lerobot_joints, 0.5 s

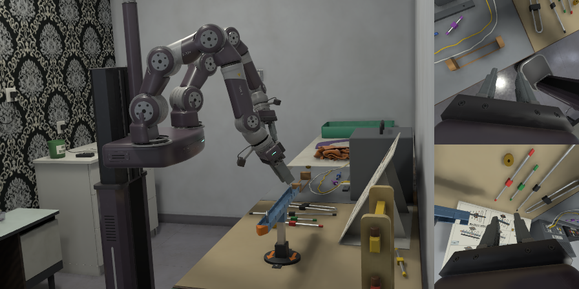R joints -5 23 35 109 -35 -20 10, 475 -106 164, 47 24 -85, -52 86 -4, 32. L joints 54 35 6 110 36 43 54, 340 423 211, 25 -34 -91, -67 -73 9, 40. Torso joints 746. Base. Camera 685 -1685 535, -26 95 -16, 97 25 -6
{"right_j1.pos": -5.1, "right_j2.pos": 22.7, "right_j3.pos": 34.8, "right_j4.pos": 109.4, "right_j5.pos": -35.0, "right_j6.pos": -20.5, "right_j7.pos": 9.8, "right_grip.pos": 34, "left_j1.pos": 54.1, "left_j2.pos": 34.6, "left_j3.pos": 6.3, "left_j4.pos": 110.5, "left_j5.pos": 36.4, "left_j6.pos": 42.6, "left_j7.pos": 54.2, "left_grip.pos": 42, "t1.pos": 745.9, "forward.pos": 0.0, "left.pos": 0.0, "turn_left.pos": 0.0}

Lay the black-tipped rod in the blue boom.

{"right_j1.pos": -29.2, "right_j2.pos": 30.3, "right_j3.pos": 47.4, "right_j4.pos": 96.2, "right_j5.pos": 24.8, "right_j6.pos": -33.7, "right_j7.pos": -6.4, "right_grip.pos": 34, "left_j1.pos": 54.1, "left_j2.pos": 34.6, "left_j3.pos": 6.3, "left_j4.pos": 110.5, "left_j5.pos": 36.5, "left_j6.pos": 42.7, "left_j7.pos": 54.2, "left_grip.pos": 42, "t1.pos": 745.9, "forward.pos": -0.1, "left.pos": 0.2, "turn_left.pos": 0.0}
